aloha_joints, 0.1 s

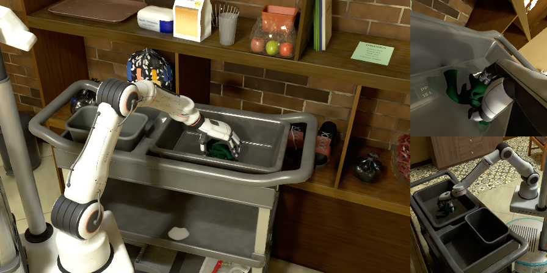R joints -38 33 93 -70 45 82, 679 344 845, 11 -2 -99, 97 -22 11, 84, tips 21 9 176, 29 112 178, 6 118 178, -17 118 172, -37 122 156. Torso joints 440. Camera 1 -1003 1933, 34 76 -56, 92 -40 2
[-0.664, 0.581, 1.630, -1.229, 0.777, 1.436, 0.62, 0.021, 0.009, 0.176, 0.029, 0.112, 0.178, 0.006, 0.118, 0.178, -0.017, 0.118, 0.172, -0.037, 0.122, 0.156, 0.440]

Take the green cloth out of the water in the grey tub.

[-0.667, 0.585, 1.635, -1.256, 0.778, 1.463, 0.55, 0.021, 0.015, 0.176, 0.030, 0.107, 0.178, 0.006, 0.113, 0.178, -0.017, 0.113, 0.172, -0.039, 0.128, 0.154, 0.440]
